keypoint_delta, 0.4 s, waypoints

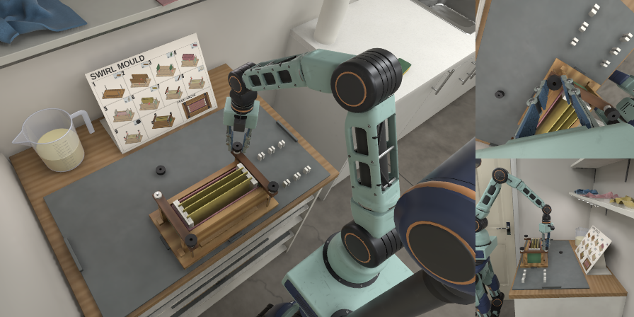R 67 885 675, 1 100 0, 99 -1 -12, 31. Base. Camera 1052, 6 82 57, 100 -8 0

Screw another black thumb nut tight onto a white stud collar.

R500499503539500511459500490 B500500500
